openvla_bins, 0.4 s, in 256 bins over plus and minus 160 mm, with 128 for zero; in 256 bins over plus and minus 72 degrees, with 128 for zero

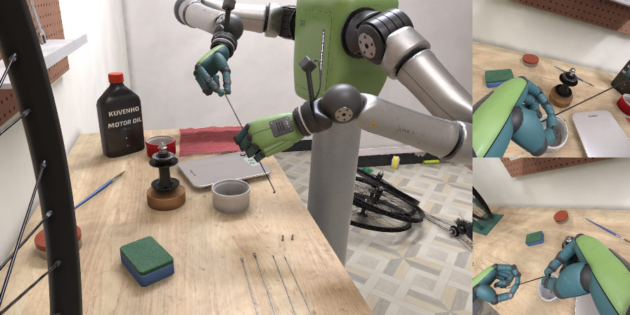R -32 -154 940, 41 81 -43, -91 33 -26, 0, tips 15 37 125, 16 53 126, 7 43 72, -10 41 64, -22 39 58. L 25 -28 878, -37 34 86, 88 -17 45, 0, tips 18 -39 106, 19 -51 108, 7 -44 68, -10 -42 60, -22 -40 54. Camera 469, 0 -92 -38

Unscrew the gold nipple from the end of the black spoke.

128 127 127 93 59 164 0 128 128 128 128 128 128 128 128 128 128 128 128 128 128 128 128 128 128 128 128 128 0 128 128 128 128 128 128 128 128 128 128 128 128 128 128 128
